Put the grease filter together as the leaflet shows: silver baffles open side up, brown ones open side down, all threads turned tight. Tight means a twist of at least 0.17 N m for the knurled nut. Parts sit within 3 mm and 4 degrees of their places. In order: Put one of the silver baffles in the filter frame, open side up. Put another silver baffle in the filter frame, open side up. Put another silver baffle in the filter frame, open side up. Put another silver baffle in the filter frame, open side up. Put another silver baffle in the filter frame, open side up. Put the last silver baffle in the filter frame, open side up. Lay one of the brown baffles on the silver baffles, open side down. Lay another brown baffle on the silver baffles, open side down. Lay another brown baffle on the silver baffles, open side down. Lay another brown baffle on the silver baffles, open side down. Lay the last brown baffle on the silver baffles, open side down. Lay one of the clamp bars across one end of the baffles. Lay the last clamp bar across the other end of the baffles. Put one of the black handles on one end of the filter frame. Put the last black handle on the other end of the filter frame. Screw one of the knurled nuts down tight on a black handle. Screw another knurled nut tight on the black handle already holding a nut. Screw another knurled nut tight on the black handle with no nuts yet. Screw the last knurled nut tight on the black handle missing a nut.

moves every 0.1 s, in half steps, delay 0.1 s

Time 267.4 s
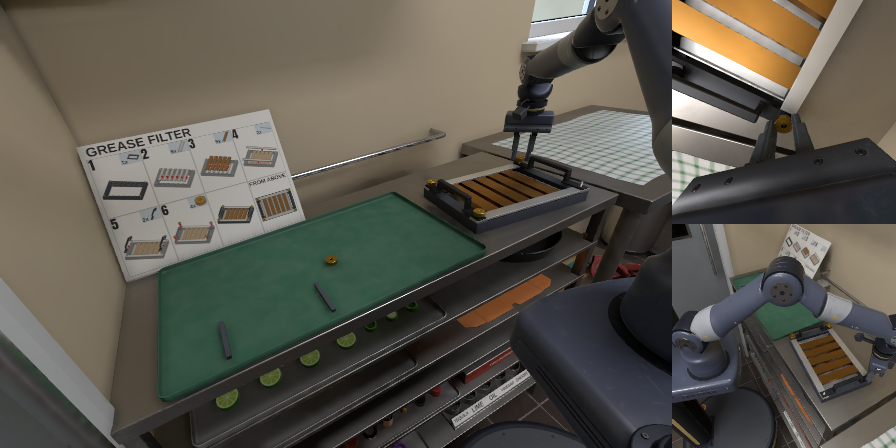C532 R624594464500600500412500548023e612502387

R500502497500594500500
R500502497500608500500
R500502497500608500500
R500502497499612499500
R499502499499612499500
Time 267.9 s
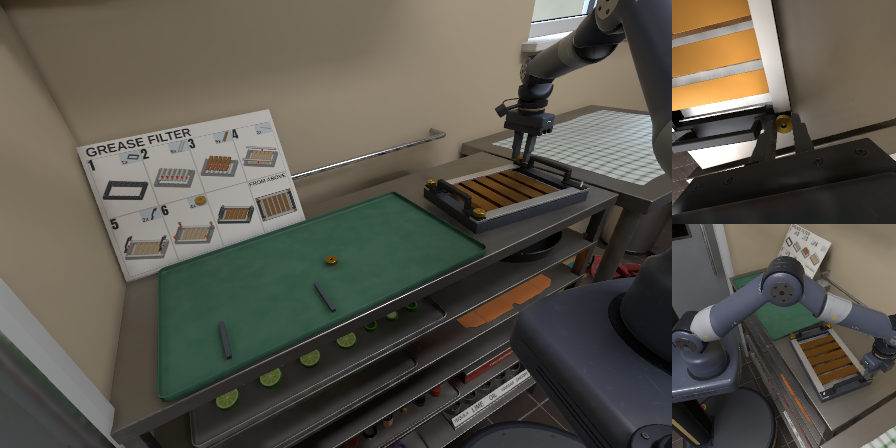C532 R624594464500600500480500598023e612502387

R499502499501610499500
R500502500501610499500
R500502500500612500500
R500502500500612500500
R500502500500610500500
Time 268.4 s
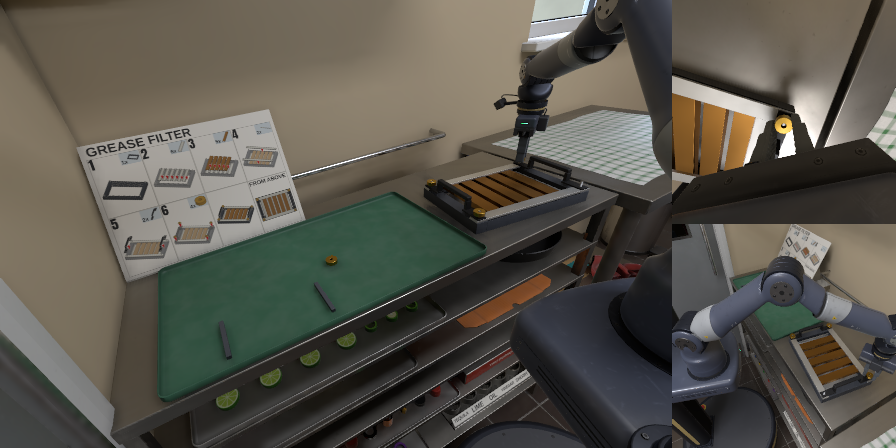C532 R624594464500600500574500567023e612502387

R500502500501612499500
R500502500501612499500
R500502500500612500500
R500502500500612500500
R500502500501610499500
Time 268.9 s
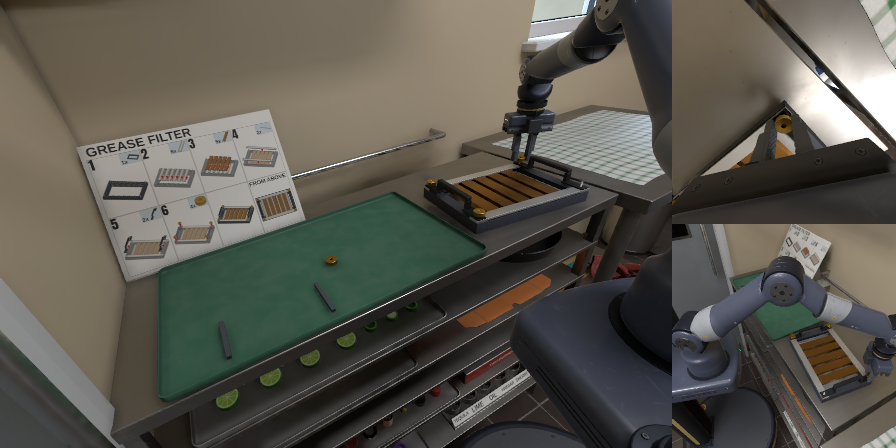C532 R623595464500600500598500478023e612502387

R500502500501612499500
R500502500501612499500
R501502499501612499500
R501502499501610499500
R501502499500612500500
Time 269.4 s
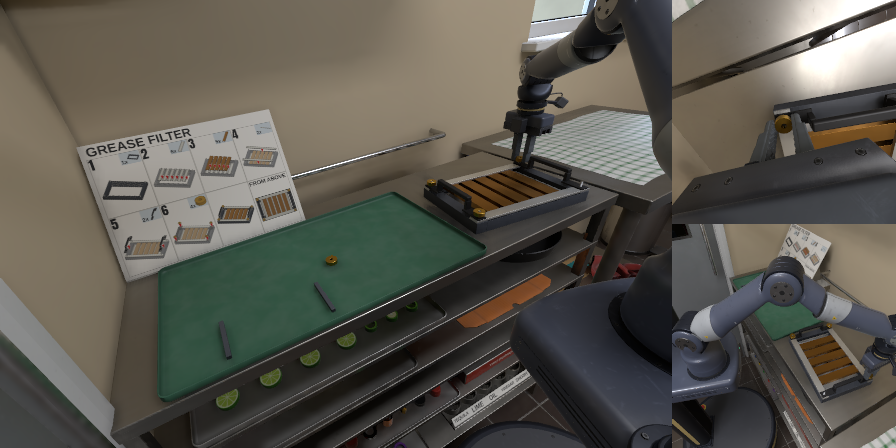C532 R623595464500600500531500405023e612502387

R501502499500610500500
R501502499500612497500
R501502499500612497500
R501502499500612500500
R501502499500602500510
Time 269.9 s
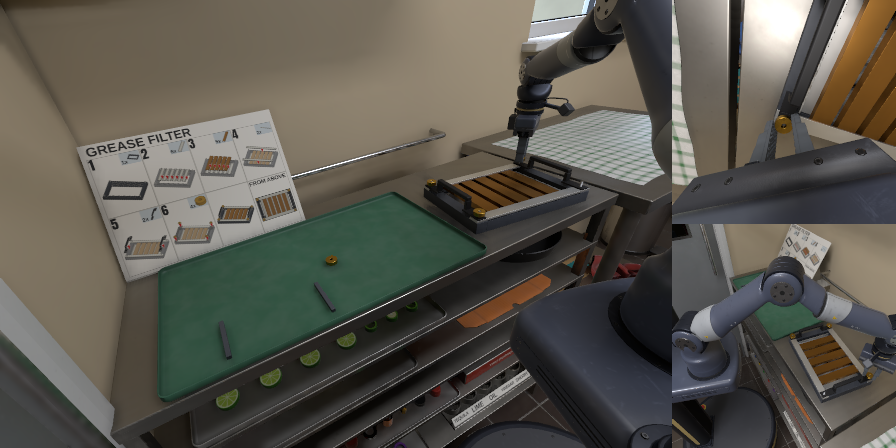C532 R623595464500600500432500426023e612502387

R501502499501566499506
hold
R500498497500504500500
R500498497500492500500
R501498499500454500500
